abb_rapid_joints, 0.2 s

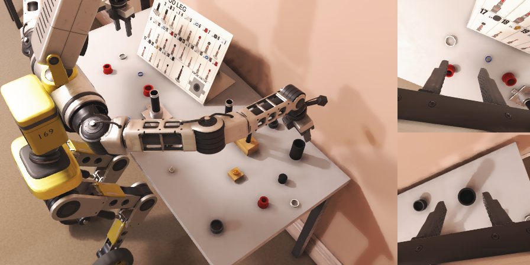R joints 101 44 -114 48 -78 63 13, 638 -442 143, 36 -7 -93, -18 -98 0, 63. L joints 126 69 -122 110 -78 88 -126, 394 335 169, 0 0 -100, 29 -96 0, 52. Torso joints 269. Base. Camera -117 -929 1186, 35 51 -78, 82 -57 0
T_ROB_R: MoveAbsJ [101.5,43.8,-113.6,47.6,-78.2,63.0,12.9], vmax, fine, tool0;
T_ROB_R: g_MoveTo 63.1;
T_ROB_L: MoveAbsJ [126.1,69.2,-122.4,110.4,-77.7,87.7,-125.7], vmax, fine, tool0;
T_ROB_L: g_MoveTo 52.2;
Set_torso [269.2];
Set_base [0.0,0.0,0.0];

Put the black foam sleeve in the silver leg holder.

T_ROB_R: MoveAbsJ [98.1,42.3,-116.7,48.5,-83.0,57.2,29.1], vmax, fine, tool0;
T_ROB_L: MoveAbsJ [120.9,74.2,-124.8,110.7,-84.3,82.7,-126.9], vmax, fine, tool0;
